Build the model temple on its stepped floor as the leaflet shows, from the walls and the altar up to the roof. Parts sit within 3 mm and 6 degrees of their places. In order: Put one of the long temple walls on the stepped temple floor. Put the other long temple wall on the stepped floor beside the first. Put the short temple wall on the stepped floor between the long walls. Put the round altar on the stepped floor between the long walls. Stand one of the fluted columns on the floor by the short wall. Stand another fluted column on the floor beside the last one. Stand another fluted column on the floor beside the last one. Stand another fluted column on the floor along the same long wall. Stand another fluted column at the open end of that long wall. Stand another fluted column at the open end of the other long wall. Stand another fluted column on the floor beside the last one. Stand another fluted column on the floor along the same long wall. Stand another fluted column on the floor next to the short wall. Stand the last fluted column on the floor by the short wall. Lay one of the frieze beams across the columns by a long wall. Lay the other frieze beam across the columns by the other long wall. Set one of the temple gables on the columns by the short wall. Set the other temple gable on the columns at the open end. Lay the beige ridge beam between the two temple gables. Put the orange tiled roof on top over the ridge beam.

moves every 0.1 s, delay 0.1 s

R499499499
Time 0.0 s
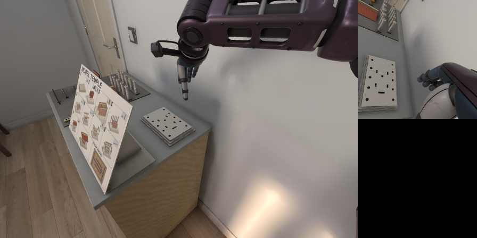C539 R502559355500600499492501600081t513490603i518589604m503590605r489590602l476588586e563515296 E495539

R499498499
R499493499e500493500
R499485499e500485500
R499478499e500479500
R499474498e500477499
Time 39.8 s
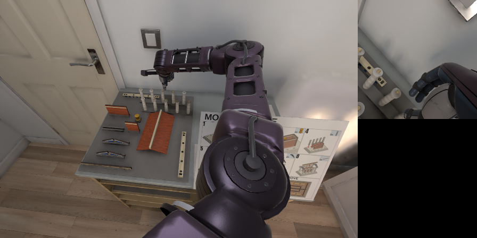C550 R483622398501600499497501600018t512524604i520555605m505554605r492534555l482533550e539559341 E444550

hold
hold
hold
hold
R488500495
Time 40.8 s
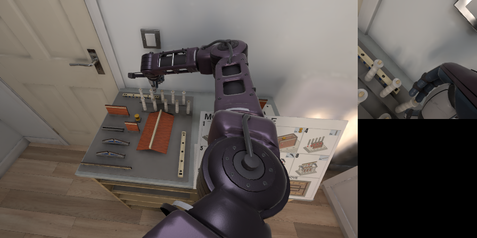C550 R469623395500600500499500600018t512524604i520555605m505554605r492534555l482533550e529559344 E444550

R448507485501503500500
R449508485501503500500e451505497
R450508485500503501500e449504494
R451508485500504500500
R456508486500504500500
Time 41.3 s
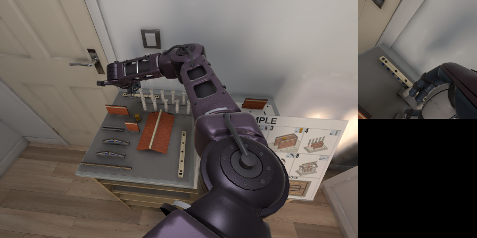C550 R442627388500600500505500600018t512524604i520555605m505554605r492534555l482533550e503562344 E444550

R461507487500504500500
R470508490500503500500
R480509493500502500500
R491505496501501500500
hold
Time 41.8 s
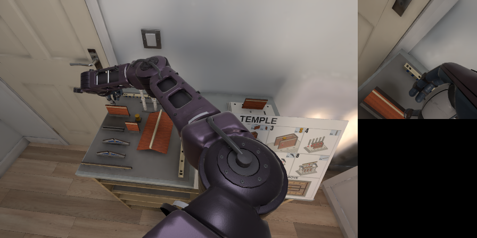C550 R425632383500600499511501599018t512524604i520555605m505554605r492534555l482533550e484567337 E444550

hold
R500499499
hold
R500503498
R501510498
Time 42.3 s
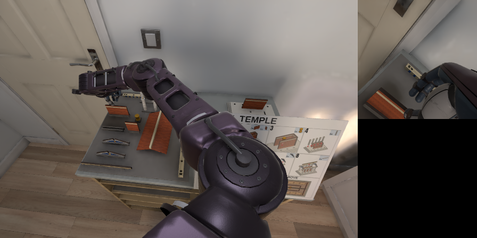C550 R424632383500600500511500599018t512524604i520555605m505554605r492534555l482533550e482568336 E444550

R501515498t500502500i500498500m500498500
R500516498r500500499l500500499
R500514498t500504500i500494500m500495500r499500500l500500501
R500509498500500501500i500494500m500495500r499500500
Rt500503501i500494500m500495500r500500501l500500501
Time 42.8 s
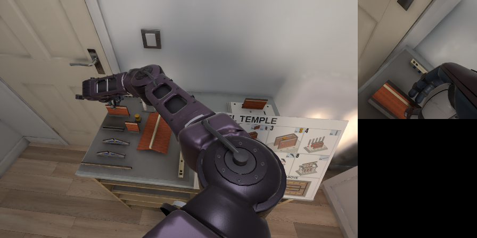C550 R424639382500600500511500599013t513527604i520552606m505552605r492534555l482533550e481572334 E444550

R501500499t500503501i500494500m500494500
R500499499t500504500i500494500m500494500
Rt500506500m500495500
Rt500505498i499498499m500499499r500500499l501500499
Rr500500498l501500498
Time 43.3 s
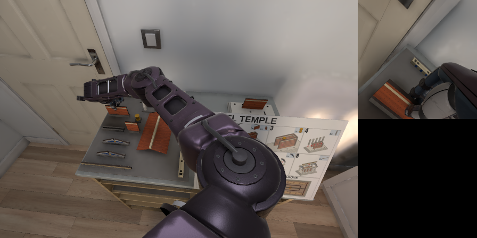C550 R424640382500600500511500599003t512529606i521545606m506545606r492534556l482533550e481572334 E444550

R500497499i499499499
R500493499i500500499r500501498
R501487499t501505499i500500499
R502482499499500500500
R506473503495500501500
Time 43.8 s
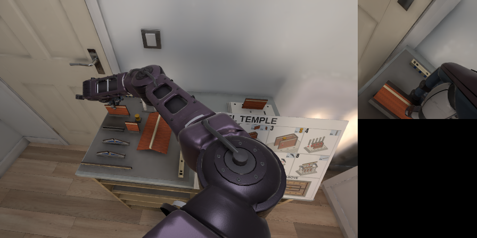C550 R424638382500600500511500599003t512529605i520544606m506545605r492534553l482533549e482571335 E444550

R511466508490500503500i500501500e514479511
R519468512486499504500
R525475514483498504500
R533483512482498504500
R539487509481498505500
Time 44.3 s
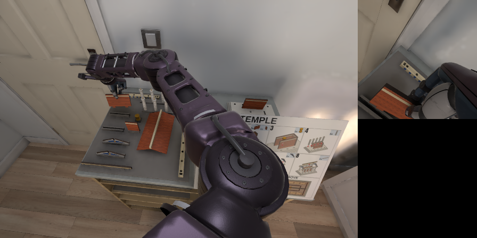C550 R430624387495598481509519598003t512529605i520543606m506546605r492534553l482533549e490563340 E444550

R547492504481498505500
R552496499481498504500
R555498493483498503500e545497507
R556501487485499503500e552494503
R558503483488499502500e554496501
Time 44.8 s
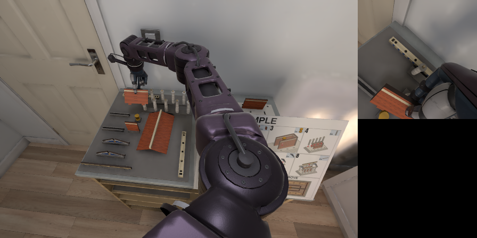C550 R454620387489586451503550587003t512529605i520543606m506546606r492534553l482533549e510562344 E444550

R557505480491499501500
R556506478
R555506478
R556507479501500499500
R556507481504500498500
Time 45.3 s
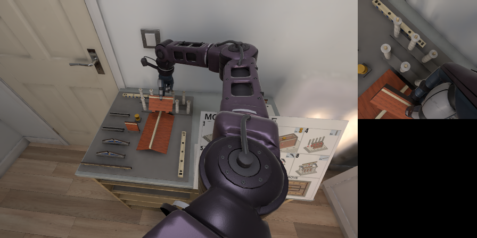C550 R482622378487579440501560580003t512529605i520543606m506546606r492534553l482533549e539560341 E444550

R556506484509501497500
R556506489513502496500
R551505495516502495500
R544504501518502495500
R535502506519501496500
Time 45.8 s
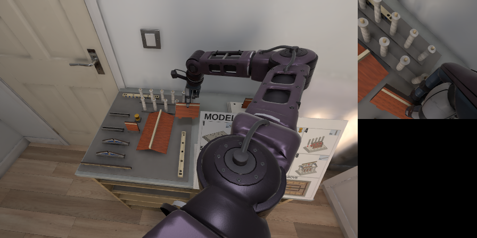C550 R511626372490589456506545589003t512529605i520543606m506546606r492534553l482533549e564557329 E444550

R530502510520501495500
R528501512519501495500
R526500512518501496500e514501486
R526500511516501496500e513502486
R524499508513500497500e510500488
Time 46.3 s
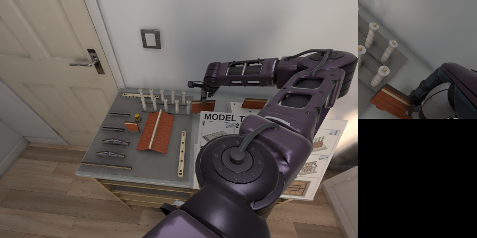C550 R528628378497599488510512599003t512529605i520543606m506546606r492534553l482533549e574555319 E444550

R515500504507500498500
R505499501
hold
hold
hold
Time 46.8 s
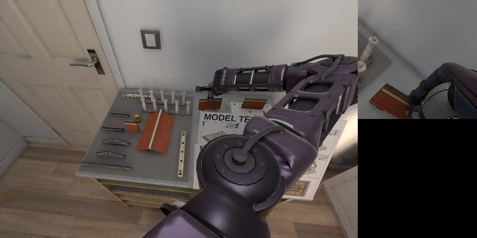C550 R535628381500600500510500599003t512529605i520543606m506546606r492534553l482533549e577554316 E444550

hold
hold
R498500501
hold
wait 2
B499500500
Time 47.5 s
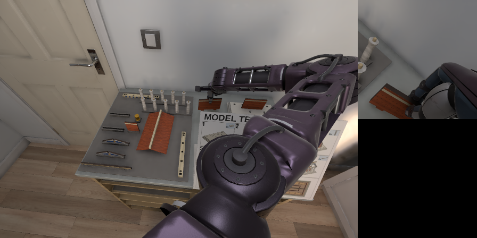C550 R534628381500600500510500599003t512529605i520543606m506546606r492534553l482533549e577555316 E444550

B491496500
B478489499
B466483498
B462481497
B468484498
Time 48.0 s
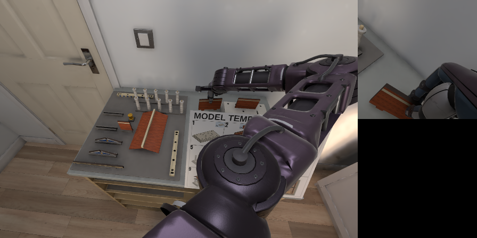C550 R535628382500600500511500599003t512529605i520543606m506546606r492534553l482533549e575555316 E444550

B481491499
hold
hold
hold
hold
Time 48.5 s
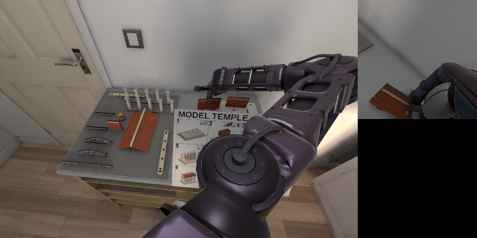C550 R534628382501600500510500599003t512529605i520543606m506546606r492534553l482533549e577555316 E444550

hold
hold
hold
hold
hold
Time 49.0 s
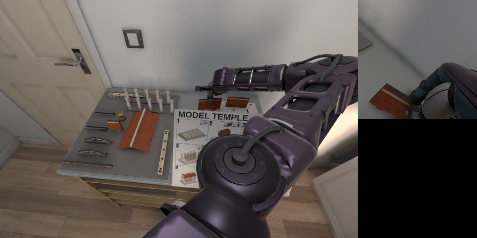C550 R534628381500600500510500599003t512529605i520543606m506546606r492534553l482533549e577555316 E444550

hold
R511501499
R524502500
R537504500
R545505500
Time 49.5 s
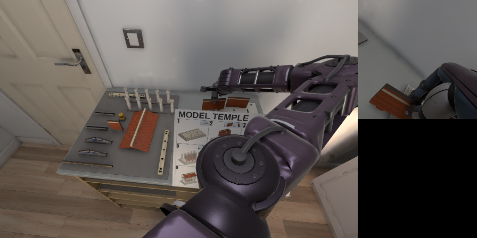C550 R541629382500600500510500599003t512529605i520543606m506546606r492534553l482533549e579554314 E444550

R549507499
R548507499
R543506499e505495491
R536504500e503496494
R526505500
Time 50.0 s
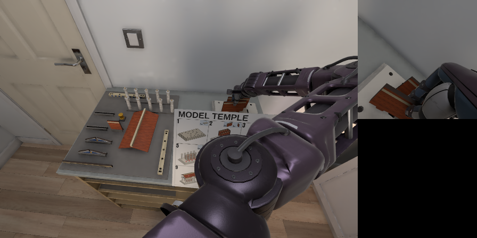C550 R565632382500600500510500599003t512529605i520543606m506546606r492534553l482533549e583550307 E444550

R517506499
R508504499
hold
hold
hold
hold
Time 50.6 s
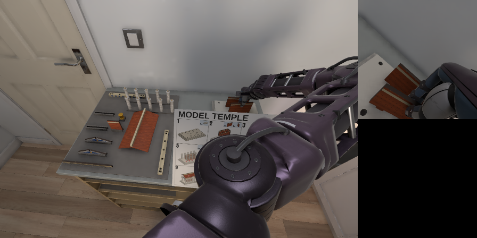C550 R572634382500600500510500599003t512529605i520543606m506546606r492534553l482533549e583550306 E444550

R498500500501504500500
R498501500501508501500
R497501501501510502500
R497501501500510501500
R498501500500506501500
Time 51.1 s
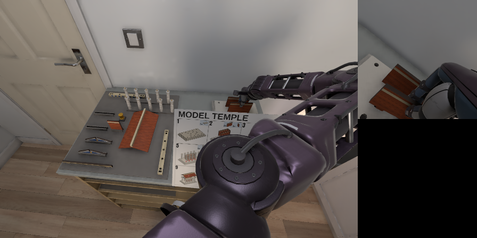C550 R572635382498600501521499598003t512529605i520543606m506546606r492534553l482533549e584552305 E444550

R498501499
R499501499
R498501500
R498502500
R498503500
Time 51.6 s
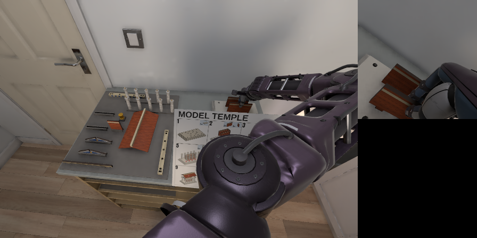C550 R571636382498600501525500597003t512529605i520543606m506546606r492534553l482533549e584554306 E444550

R499502499
hold
hold
hold
R498501499
R498502499501501500500t502503499
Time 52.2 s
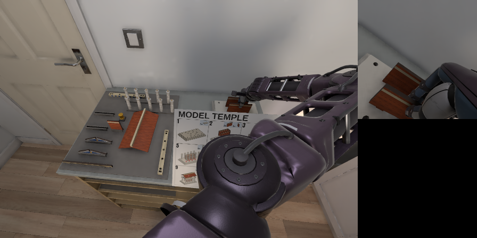C550 R571636382498600501525500597003t512529605i520543606m506546606r492534553l482533549e584554306 E444550

R499502500t501501500m500499500
Rt500499500m500501500
Rt500497500i500504501m500504500
Rt500495500i499507501m500506500
Rt501493499i499514499m500508500r500500501l500500501
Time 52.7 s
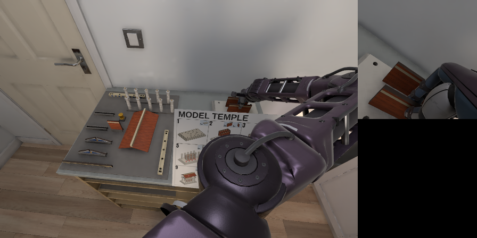C550 R572637382498600502525499597007t511526605i519543606m506548605r492534553l482533549e584555306 E444550

Rt501497499i500512500
Rt501501500i501510500m500503500r500500501
Rt500503500i501502500r500500501l500500501
Rt500502500i501499499
Rr500499501
hold
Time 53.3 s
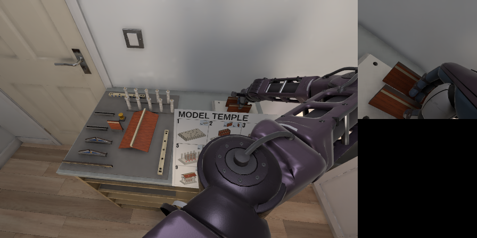C550 R572637382498600502525499597018t512524605i520554605m506554606r492534555l482533550e584555306 E444550

hold
R498496499
R498493499
R498488499
R497485499
R488481499
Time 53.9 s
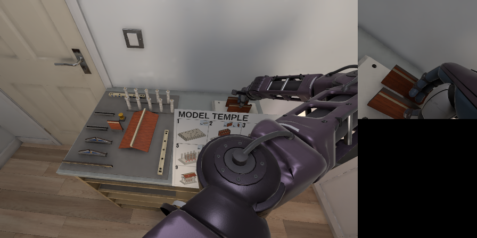C550 R571634382498600502525499597018t512524604i520554605m506554606r492533555l482533550e584554305 E444550

R476480498500499501500
R461483496499497502500
R450488495499495503500
R443493495498493503500
R442496496498493503500e491507516
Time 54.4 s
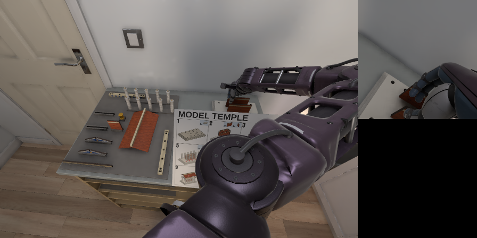C550 R554626381494600501521500598018t512524604i520554605m506554606r492533555l482533550e584551305 E444550

R441497496497493503500
R441498496497493502500
R442500495496494502500
R442501495496495502500
R442501495497496501500
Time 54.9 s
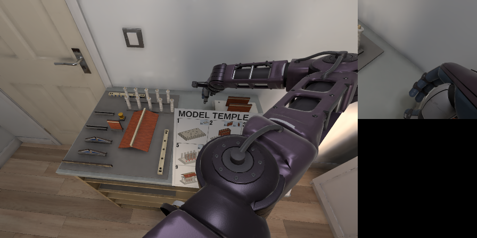C550 R525625378491599494509507599018t512524604i520554605m506554606r492533555l482533550e577553316 E444550

R441501495497497501500
R442502494497498501500
R443503494497498501500
R443503494497498500500
R443503494
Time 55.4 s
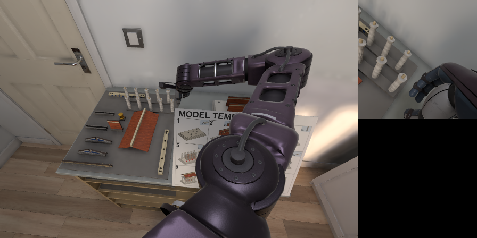C550 R496626375490599488504512599018t512524604i520554605m506554606r492533555l482533550e561558331 E444550

R442503493498499500500e453506524
R443503492499499499500
R444502492499499499500
R444503490500499499500
R444503489501501499500
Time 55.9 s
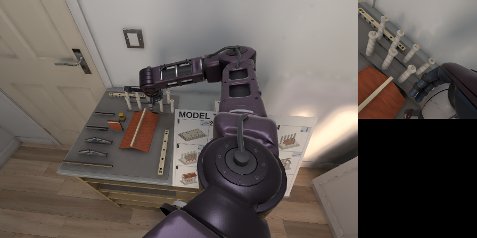C550 R466628372491598485503516599018t512524604i520554605m506554606r492533555l482533550e537562342 E444550

R444503487502502498500e443503505
R443503486503503497500e437495501
R444502484505504497500e433488496
R450501483507504497500e436486491
R457501482508503496500e444489487
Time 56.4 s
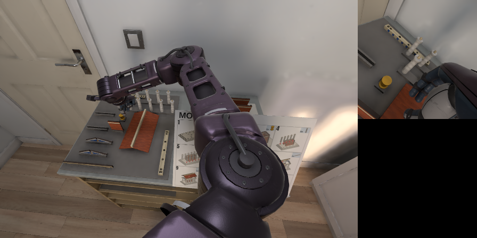C550 R438631366496599490508510599018t512524604i520554605m506554606r492533555l482533550e506563344 E444550

R471503484508502496500
R481506487506501497500e468494488
R491504492504500499500
hold
hold
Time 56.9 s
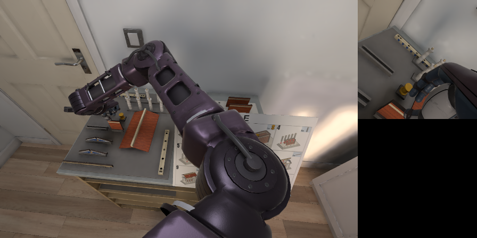C550 R427632360500600500511500599018t512524604i520554605m506554606r492533555l482533550e485558338 E444550

hold
hold
hold
R501499498
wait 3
R501507497e498500499
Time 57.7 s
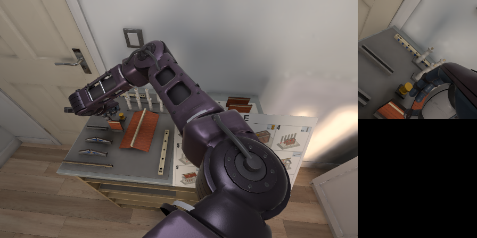C550 R427632360500600500511500599018t512524604i520554605m506554606r492533555l482533550e485558338 E444550

R502514496m500499500e493499497
R501517497t500503499i500499500m499498499r500500499l500500499
R500515498t500505500i500496500m500495500r500501500l501500500
R500512498m500495500l501500500
R500506498t500503500i500495500m500495500r500500501l500500501
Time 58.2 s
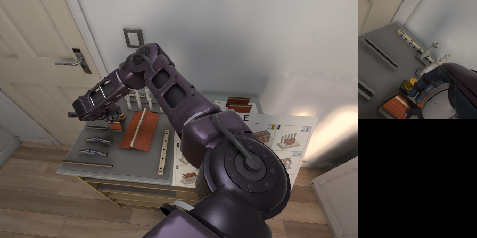C550 R427639360500600500511500599014t512527604i520553605m505552605r492534555l482533550e483559337 E444550

R500501499t500504500i500495500m500494500
Rt500504500i500495500m500495500
Rt500504500i500495500m500495500
Rt500499500i500495500m500500499
Rt500504498i500499499m499497498r500500499l500500499
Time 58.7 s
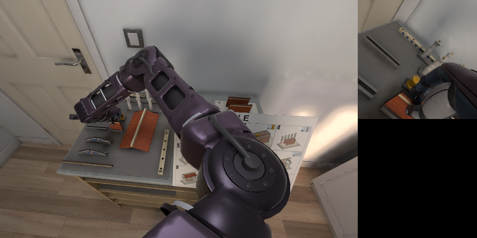C550 R427640360500600500511500599004t512530605i520546606m506546606r492534556l482533551e482561337 E444550

R500499499t500504499r500500498l500500498
R501495499
R501490498m500499500r500500498
R500486498
R503480502497501501500
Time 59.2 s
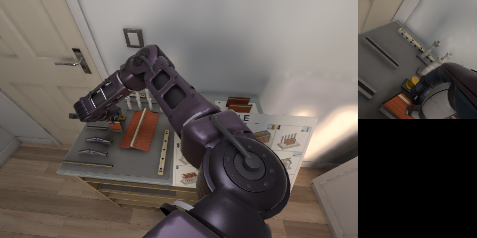C550 R427639359500600500511500599004t512530605i520546605m505546606r492534554l482533549e483560337 E444550

R510472509494504503500i499499500
R518471515490507505500m500498499
R526479518488508506500e537488512
R533486520487510508500e541493512
R540491520488512508500e547496510
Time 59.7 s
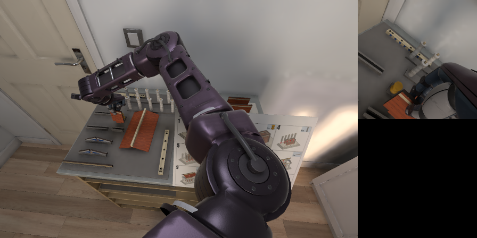C550 R433627365493599488518513597004t512530605i520547605m505546606r492534553l482533549e495553342 E444550

R548495517489513508500e553501508
R553498514491513508500e558502504
R557498511492513507500
R558499507494513506500
R559500504496513505500
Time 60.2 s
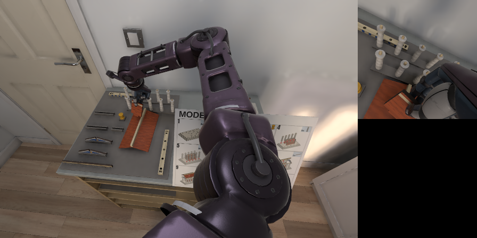C550 R457624373475593474536534587004t512530605i520547605m505546606r492534553l482533549e522553345 E444550

R558501501498513503500
R558501499499513502500
R557500497500513500500
R556499496501513499500
R557499495502513498500
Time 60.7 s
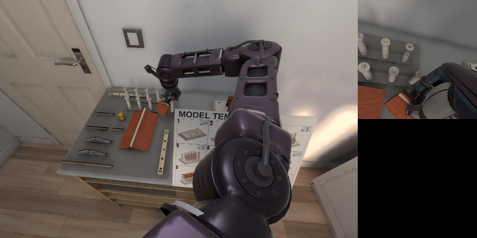C550 R487625374463590478552540575004t512530605i520547605m505546606r492534553l482533549e550558337 E444550

R556498494502513496500e539507474
R556497493502513495500e534499475
R555495494502514493500e529490477
R555493495503514492500e524486479
R554491497503514490500
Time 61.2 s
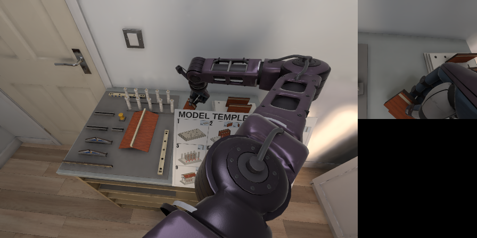C550 R516624372465593490571533562004t512530605i520547605m505546606r492534553l482533549e569560324 E444550

R553490498502514488500
R549488501501514487500e505469492
R546487504501514486500e497464499
R542486507500513486500e492468503
R541486510499512487500e490473504
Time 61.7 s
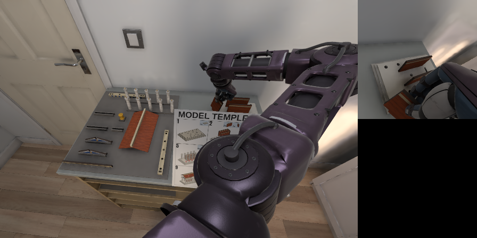C550 R544619372484599500589515543004t512530605i520547605m505546606r492534553l482533549e575548318 E444550

R536488509499509490500e490478504
R531490507499506493500e493484502
R522493504499504496500e496488500
R510497501e498496501
R502499499500500499500
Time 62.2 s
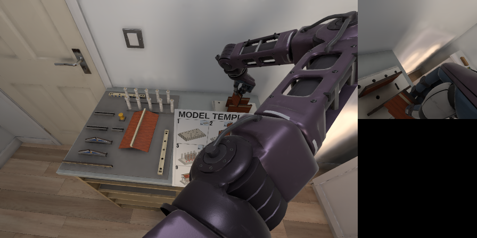C550 R562613377499600500596501529004t512530605i520547605m505546606r492534553l482533549e571537318 E444550

hold
hold
hold
hold
R497500500
hold
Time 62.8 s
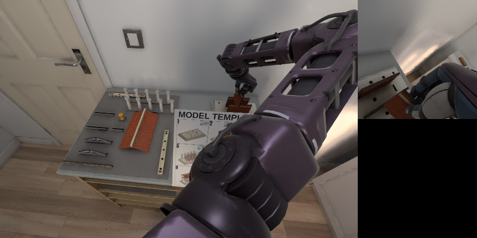C550 R563613377500600500596500529004t512530605i520547605m505546606r492534553l482533549e571537318 E444550

hold
hold
B504502500
B515507500
B529514501
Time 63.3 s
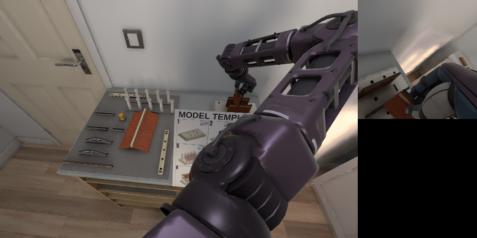C550 R562613377500600500596500529004t512530605i520547605m505546606r492534553l482533549e571537319 E444550

B537518501
B536517501
B526512501
hold
hold
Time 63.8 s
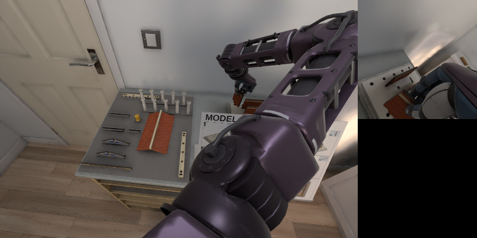C550 R564613377501600499596499528004t512530605i520547605m505546606r492534553l482533549e575537318 E444550

hold
hold
hold
hold
hold
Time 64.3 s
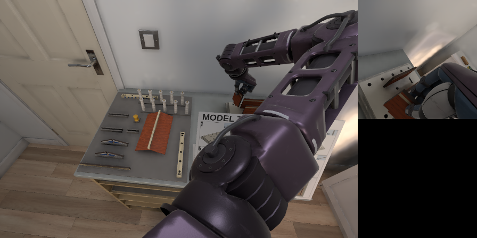C550 R563613377500600500596500529004t512530605i520547605m505546606r492534553l482533549e571537318 E444550

hold
hold
hold
R510499501501502498500e498497501
R523499504502504496500e495492502
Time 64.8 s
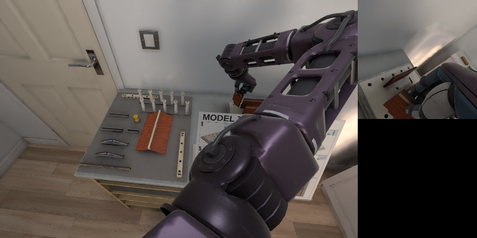C550 R563613377500600500596500528004t512530605i520547605m505546606r492534553l482533549e571537319 E444550

R536498505503507493500e490486504
R544497505503509491500e486485507
R548496503503510490500e489492507
R549497501503510490500
R550499498502510491500
